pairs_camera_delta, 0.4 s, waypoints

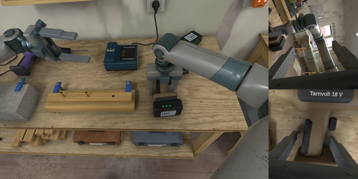R 125 11 718, 9 56 83, 100 -1 -9, 85. L -181 -135 528, 96 17 -21, -11 -47 -88, 100. Camera 635, -8 -55 -83

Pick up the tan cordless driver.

R: position x=+0 y=+1 z=+0 rotation rx=+0.5 ry=+0.0 rz=-0.1 grip=-40 | L: rotation rx=+0.0 ry=-0.1 rz=+0.1
